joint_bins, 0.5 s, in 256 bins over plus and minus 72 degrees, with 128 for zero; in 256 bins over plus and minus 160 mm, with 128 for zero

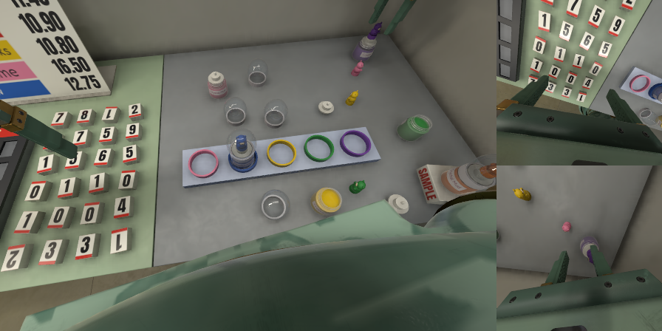R joints 120 60 -100 69 134 -115 -57, 586 -485 916, 1 -1 -100, 97 24 1, 42. L joints 105 63 -63 134 161 -139 127, 388 254 963, 1 0 -100, 1 -100 0, 110. Torso joints 183. Base. Camera 196 -17 1191, 38 -11 -92, -29 -96 0

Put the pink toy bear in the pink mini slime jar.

120 138 128 151 118 142 136 97 128 128 128 128 128 128 128 255 128 128 128 128
